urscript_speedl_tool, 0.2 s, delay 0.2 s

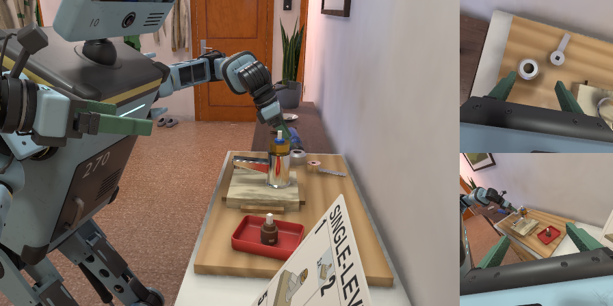R -153 145 523, 75 29 59, 62 -1 -79, 110. L 168 363 1064, 49 87 -5, -11 1 -99, 77. Base. Camera 470, 0 36 93, 100 1 0

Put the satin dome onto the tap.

speedl(in_tool([0.000, 0.000, 0.000, 0.00, 0.00, 0.00]), a=5) # right
rq_move(0) # right
speedl(in_tool([-0.003, -0.009, 0.005, 0.00, 0.00, 0.00]), a=5) # left
rq_move(78) # left
set_base([0.000, 0.000, 0.00])
